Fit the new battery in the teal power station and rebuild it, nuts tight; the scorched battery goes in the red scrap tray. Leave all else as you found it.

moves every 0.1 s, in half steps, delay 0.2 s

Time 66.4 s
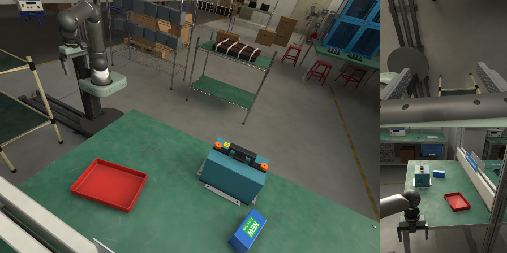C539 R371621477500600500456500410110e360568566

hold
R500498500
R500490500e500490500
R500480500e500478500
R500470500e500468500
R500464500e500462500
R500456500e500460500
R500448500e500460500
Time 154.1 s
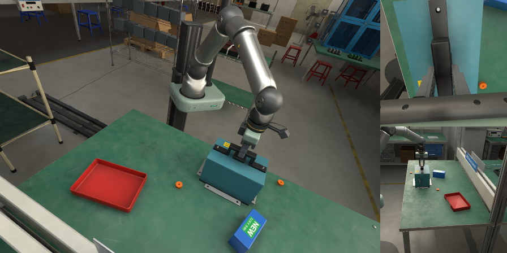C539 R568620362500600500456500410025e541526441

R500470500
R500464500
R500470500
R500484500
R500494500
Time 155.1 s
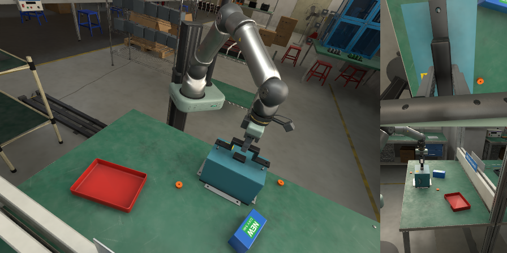C539 R568613362500600500456500410025e540524444

R414498519
R404498521
R401498522
R399500522
R399502522500502502500
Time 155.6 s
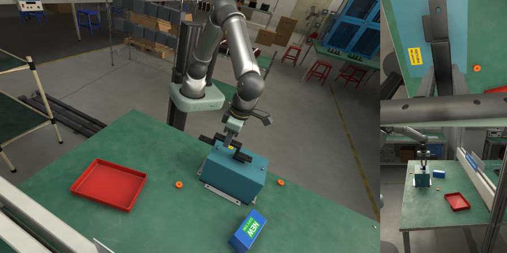C539 R547612366500600500456500410025e530519450

R401508522
R404512521
R406520521
R408530519
R417548517
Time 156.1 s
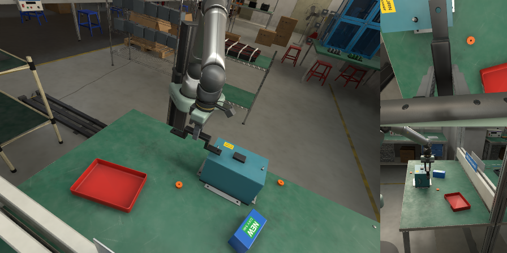C539 R521614372500600499456499410025e523516454

R429564516
R455572511
R480576506
R494576501
R498572500
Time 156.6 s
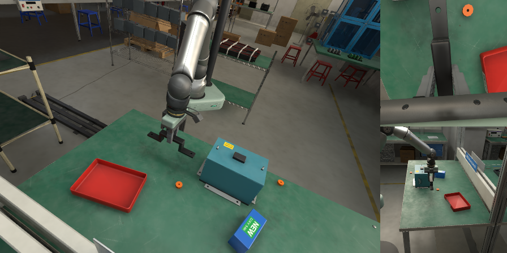C539 R500631376500600500456500410025e514521448

R500568500
R502568500
R502560500
R500548500
R500532500
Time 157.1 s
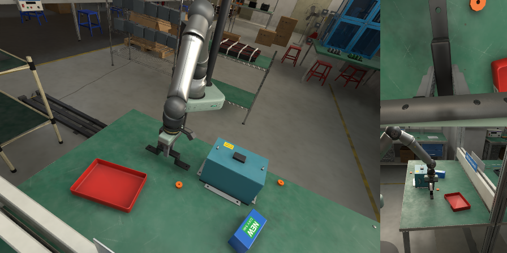C539 R500651376500600500456500410025e512529438

R500518500
R500508498
R500502500500500500523
hold
hold
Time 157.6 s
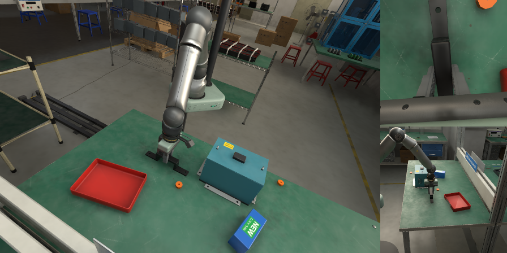C539 R500657376500600499456499410025e511531436

hold
hold
hold
R500480500
R500456500
R500432500e516468532
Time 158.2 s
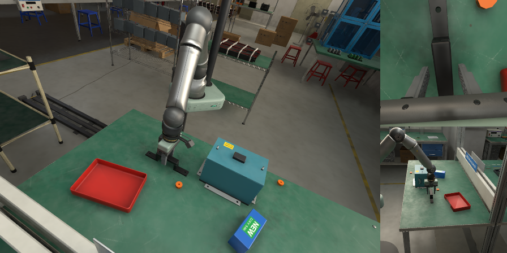C539 R500657376500600500456499410048e512531436

R504416499500502500500
R517406495500510500500
R528406494502520500516
R543424491502528500500
R553444489500534500500
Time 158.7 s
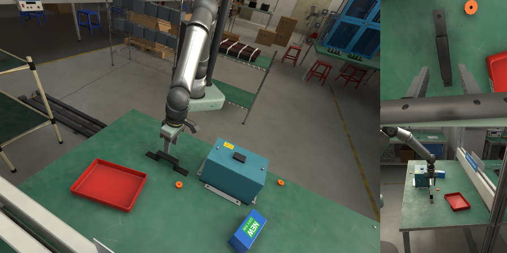C539 R502635376499600499450499413048e516522445

R556462487500538500500
R556472487500538500500
R556482487500536498500
R556486487500536498500
R556490487500536500500
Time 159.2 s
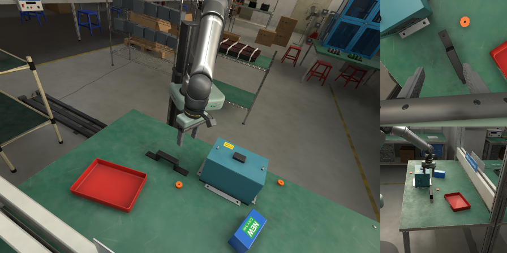C539 R519622372500600500422499437064e526518451

R556490487500538500500
R556490487500538500500
R558492488500536500500
R558492488500536500500
R556490487500538500500
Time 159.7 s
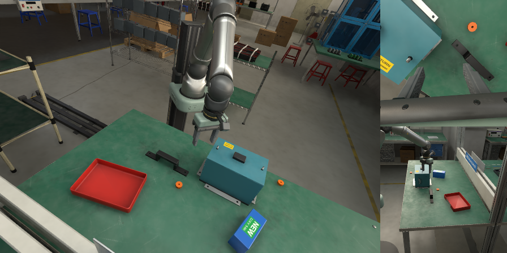C539 R535619369499600500405499469064e534519450

R556490487500538500500
R556492487500536500500
R556492487500536500500
R556490487500538500500
R555490489500538498500
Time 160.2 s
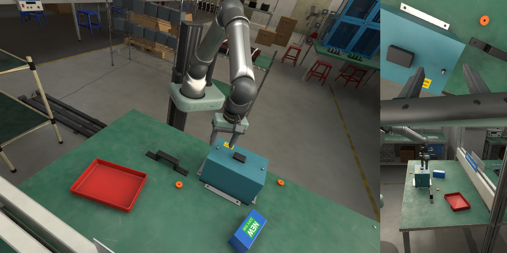C539 R551616365499600500400499505064e542522448

R555492489498536498500
R552492488500534500500
R547492490500532500500
R537494491500524500500
R521496496500514500500
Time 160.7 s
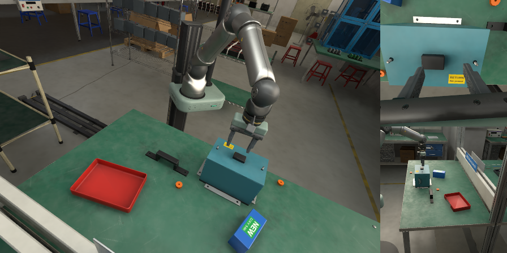C539 R566614362500600500408500538064e550525446

R509500496
hold
hold
hold
R500516502
R500536502
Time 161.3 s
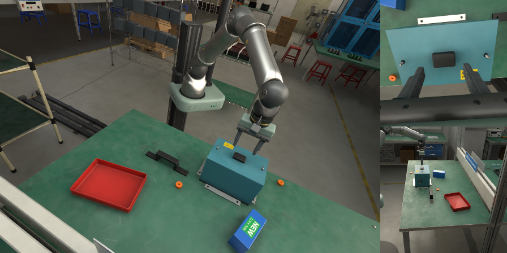C539 R568613362500600500410500544064e552526446

R500550500
R500554500
R500542500
R498526500
R498514500
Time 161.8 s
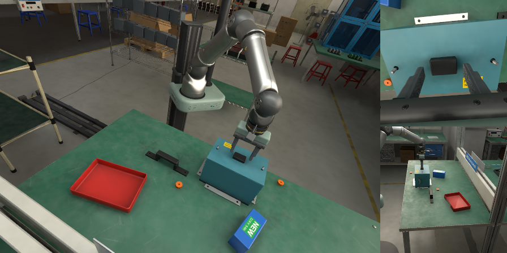C539 R569625362500600500410500544064e553529442

R500504500
hold
R500498500500500500460
R500500500500500500460
R500500500500500500460
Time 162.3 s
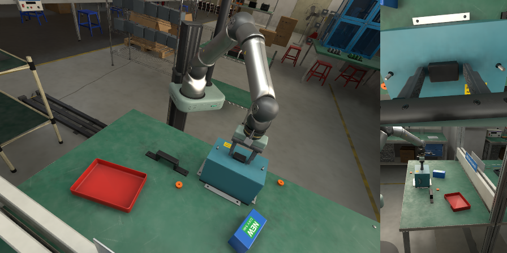C539 R568627362500600500410500544063e553529442

R500500500500500500490
R500498500500500500490
R500484500500500500490
R500468500
R500462500
R500466500
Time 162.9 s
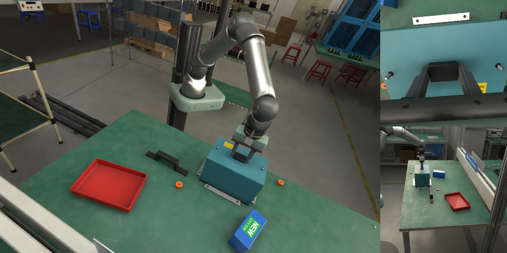C539 R568625362500600501410500544048e553528443

R500478500
R500490500
hold
hold
R500480500
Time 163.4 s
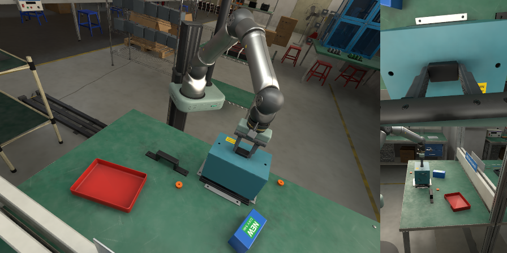C539 R568619362500600500410500544048e552527444

R500460500
R500442500
R500430500
R500424500
R500426500
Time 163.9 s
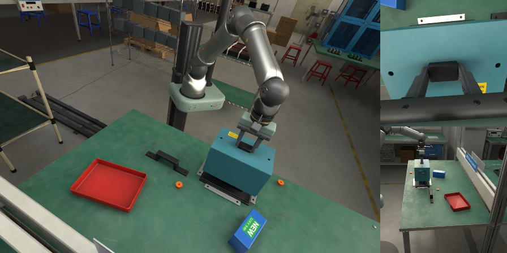C539 R568608362500600501410500544048e551524447

R500426500
R500426500
R500426500
R495426503
R481430514
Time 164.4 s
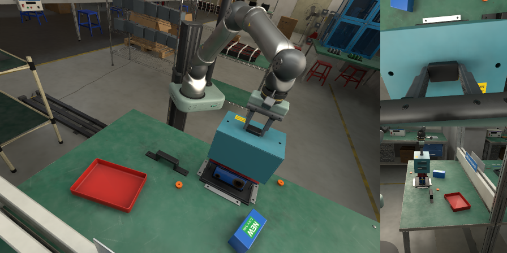C539 R568587362500600501410500544048e549522450

R462440527
R440462543
R423484553
R418500560
R416510560
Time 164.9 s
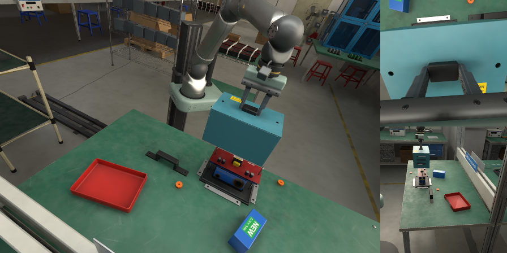C539 R556575371500600500410500544048e542514460

R418518558
R421522557
R421524557
R421528557
R421534557
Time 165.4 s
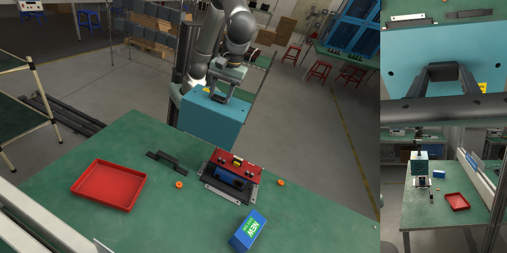C539 R535580385500600500410500544048e534508473

R423538555
R428544552
R430552549
R437562546
R444570541
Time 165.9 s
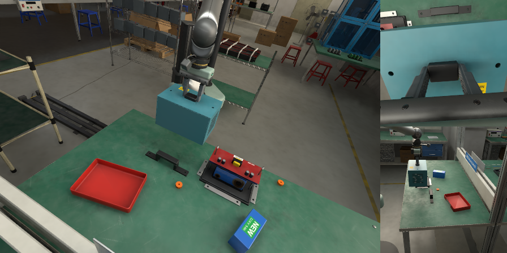C539 R511594402500600500410500544048e526505486

R457580532
R469588522
R481588514
R491578506
R498564502
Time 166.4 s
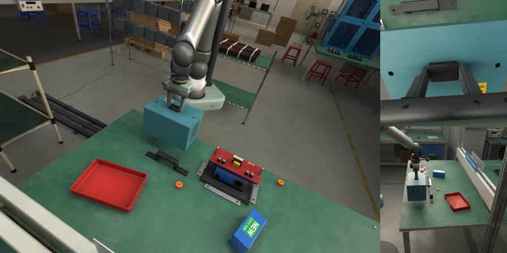C539 R500617409500600500410500544048e525506479

R502550500
R502532500
R500516500
R500504500
R500504500500500500516
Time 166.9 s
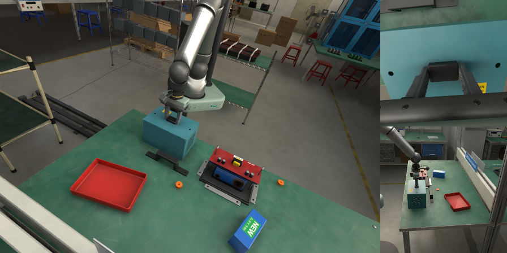C539 R500630410500600500410500544048e526509470

hold
hold
hold
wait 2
R500480500
R500460500
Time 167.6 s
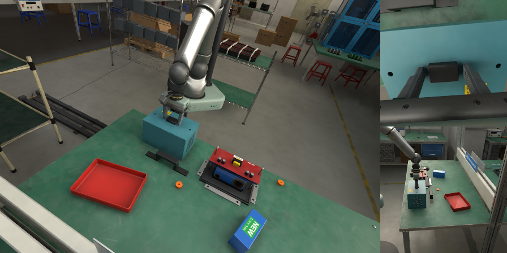C539 R500630410500600500410500544064e526509469

R502446500
R507442495
R531456478
R558476459500500500491
R575494446
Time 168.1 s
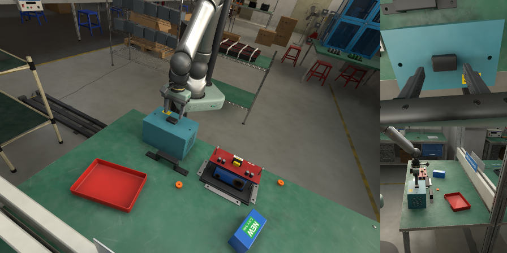C539 R501618409500600500410500544064e526507478

R582504442
R587508439
R589508437
R587508439
R587508439
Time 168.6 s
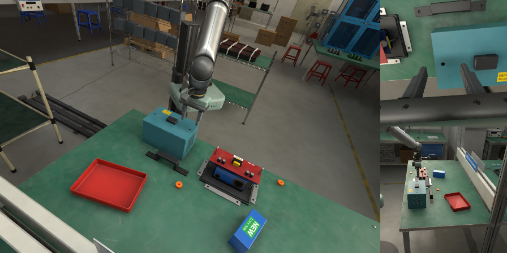C539 R523617393500600500410499544055e534510467

R587508439
R587508439
R587508439e546534455
R587508439
R582508442
